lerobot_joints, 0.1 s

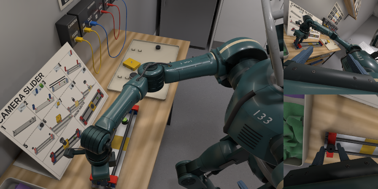R joints 86 -1 -84 55 -98 93 54, 549 28 61, 1 -2 -100, 3 -100 2, 39. L joints 8 50 35 126 -45 81 -6, 308 243 307, 19 -97 -13, -88 -22 42, 110. Torso joints 301. Base. Camera 482 395 792, -11 -69 -71, -99 15 0
{"right_j1.pos": 85.9, "right_j2.pos": -1.1, "right_j3.pos": -83.5, "right_j4.pos": 54.6, "right_j5.pos": -98.3, "right_j6.pos": 93.4, "right_j7.pos": 53.5, "right_grip.pos": 36, "left_j1.pos": 8.1, "left_j2.pos": 50.5, "left_j3.pos": 35.1, "left_j4.pos": 125.9, "left_j5.pos": -44.9, "left_j6.pos": 81.3, "left_j7.pos": -6.3, "left_grip.pos": 100, "t1.pos": 300.8, "forward.pos": 0.0, "left.pos": 0.0, "turn_left.pos": 0.0}

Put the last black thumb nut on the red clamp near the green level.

{"right_j1.pos": 86.5, "right_j2.pos": -1.3, "right_j3.pos": -84.4, "right_j4.pos": 54.0, "right_j5.pos": -97.3, "right_j6.pos": 93.1, "right_j7.pos": 28.3, "right_grip.pos": 36, "left_j1.pos": 8.1, "left_j2.pos": 50.5, "left_j3.pos": 35.1, "left_j4.pos": 125.9, "left_j5.pos": -44.9, "left_j6.pos": 81.3, "left_j7.pos": -6.3, "left_grip.pos": 100, "t1.pos": 300.8, "forward.pos": 0.0, "left.pos": -0.1, "turn_left.pos": 0.0}
